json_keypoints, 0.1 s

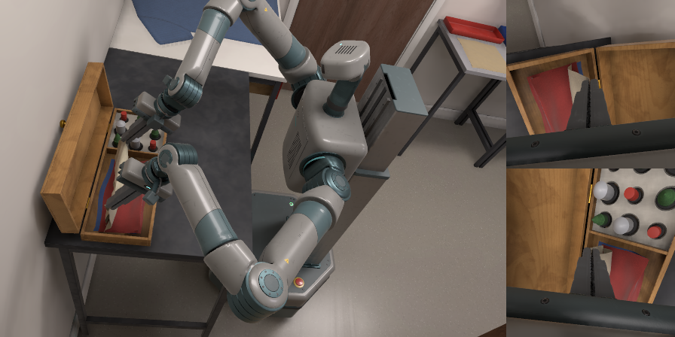R 647 89 116, 57 0 -82, -82 0 -57, 2. L 646 317 115, 57 0 -82, 82 0 57, 2. Base. Camera 510 915 1054, -19 -62 -76, -97 2 23
{"right": {"points": [579.3, 89.0, 214.7, 656.6, 89.3, 122.3, 638.3, 89.2, 109.6]}, "left": {"points": [577.7, 317.0, 213.3, 655.2, 316.7, 121.0, 636.8, 316.7, 108.3]}, "base": [0.0, 0.0, 0.000]}

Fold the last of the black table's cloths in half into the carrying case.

{"right": {"points": [564.2, 89.7, 200.3, 643.0, 89.4, 109.1, 625.4, 89.3, 96.4]}, "left": {"points": [562.6, 317.7, 198.6, 641.4, 316.8, 107.4, 624.0, 316.8, 94.9]}, "base": [0.1, 0.0, 0.000]}
